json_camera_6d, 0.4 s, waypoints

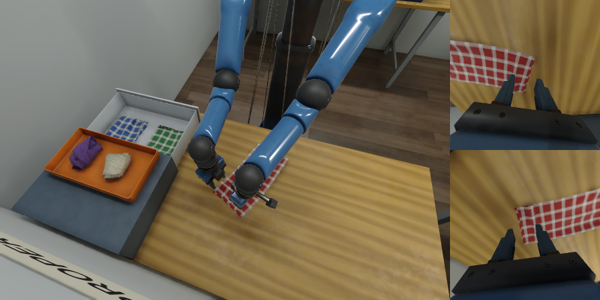R -31 111 826, 17 51 84, 67 -69 28, 44. L 61 174 782, -1 44 90, -66 67 -34, 42. Base. Camera 885, -4 -54 -84
{"right": {"position": [-0.031, 0.111, 0.826], "rotation": [-0.726, -0.513, 0.459, 0.666, -0.690, 0.283], "gripper": 0.044}, "left": {"position": [0.061, 0.174, 0.782], "rotation": [0.753, 0.593, -0.284, -0.658, 0.672, -0.340], "gripper": 0.042}, "base": [0.000, 0.000, 0.000]}

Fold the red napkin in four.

{"right": {"position": [-0.027, 0.154, 0.893], "rotation": [-0.727, -0.511, 0.459, 0.665, -0.691, 0.284], "gripper": 0.044}, "left": {"position": [0.061, 0.220, 0.846], "rotation": [0.738, 0.610, -0.290, -0.675, 0.656, -0.337], "gripper": 0.042}, "base": [0.000, 0.000, 0.000]}
